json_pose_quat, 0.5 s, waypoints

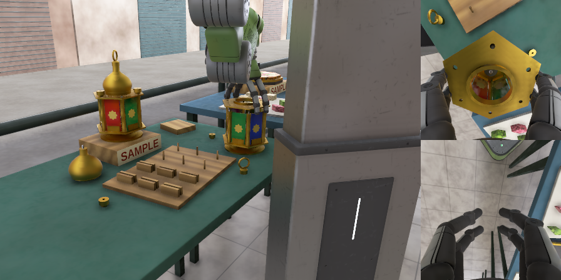R 392 -461 202, 0 0 -100, 61 79 0, 28, tips 19 -22 146, 18 22 146, -18 22 146, -18 -22 146. L 355 67 147, 0 -1 -100, 93 37 0, 126, tips 19 78 143, 18 -77 144, -18 -77 144, -18 79 143. Base. Camera -697 400 422, 92 -19 -34, -20 -98 0
{"right": {"position": [0.392, -0.461, 0.202], "rotation": [0.001, -0.322, -0.947, 0.001], "gripper": 0.028, "thumb": [0.019, -0.022, 0.146], "index": [0.018, 0.022, 0.146], "middle": [-0.018, 0.022, 0.146], "ring": [-0.018, -0.022, 0.146]}, "left": {"position": [0.355, 0.067, 0.147], "rotation": [0.002, 0.561, 0.828, -0.004], "gripper": 0.126, "thumb": [0.019, 0.078, 0.143], "index": [0.018, -0.077, 0.144], "middle": [-0.018, -0.077, 0.144], "ring": [-0.018, 0.079, 0.143]}, "base": [0.000, 0.000, 0.000]}

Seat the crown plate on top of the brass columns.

{"right": {"position": [0.391, -0.461, 0.202], "gripper": 0.029, "thumb": [0.018, -0.023, 0.146], "index": [0.018, 0.023, 0.146], "middle": [-0.018, 0.023, 0.146]}, "left": {"position": [0.354, 0.067, 0.139], "gripper": 0.125, "thumb": [0.019, 0.063, 0.148], "index": [0.018, -0.049, 0.151], "middle": [-0.018, -0.047, 0.151], "ring": [-0.018, 0.047, 0.151]}}
